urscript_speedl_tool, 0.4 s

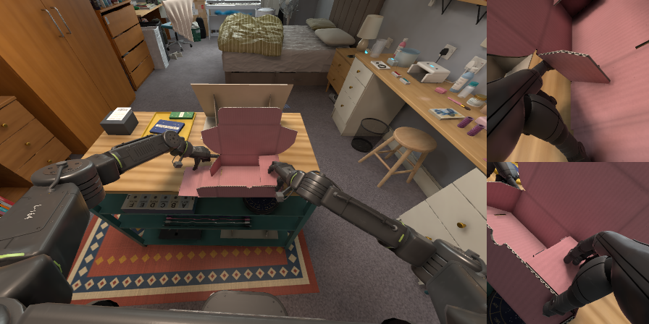R 109 524 370, -19 95 23, -25 -28 93, 61, tips 13 2 106, 17 72 106, 3 80 105, -11 77 102, -23 77 91. L -161 591 489, 6 100 3, -92 7 -39, 78, tips 7 13 101, 27 -121 79, 5 -34 54, -8 -31 50, -18 -32 46. Base. Camera 1401, 0 76 65, 100 0 0

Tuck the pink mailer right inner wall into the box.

speedl(in_tool([-0.002, 0.008, -0.020, 0.55, -0.18, -0.37]), a=5) # right
rq_move(144) # right
set_thumb([0.001, 0.022, -0.004]) # right
set_index([-0.001, -0.016, 0.000]) # right
set_middle([0.002, -0.012, -0.001]) # right
set_ring([-0.001, -0.011, 0.001]) # right
set_little([0.000, -0.008, 0.002]) # right
speedl(in_tool([0.000, 0.000, 0.000, 0.00, 0.00, 0.00]), a=5) # left
rq_move(55) # left
set_thumb([0.000, 0.000, 0.000]) # left
set_index([0.000, 0.000, 0.000]) # left
set_middle([0.000, 0.000, 0.000]) # left
set_ring([0.000, 0.000, 0.000]) # left
set_little([0.000, 0.000, 0.000]) # left
set_base([0.000, 0.000, 0.000])
